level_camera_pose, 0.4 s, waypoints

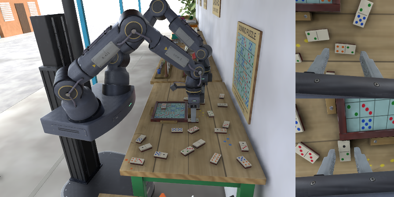R 169 493 860, 0 100 0, 16 0 99, 37. L 253 469 1048, 0 100 0, 24 0 97, 61. Base. Camera 518, -3 41 91, 100 8 0
R542623465500600500516500599037 L563617512500600500524500597061 B500500500

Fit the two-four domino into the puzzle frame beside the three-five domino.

R542625465500600500516500599037
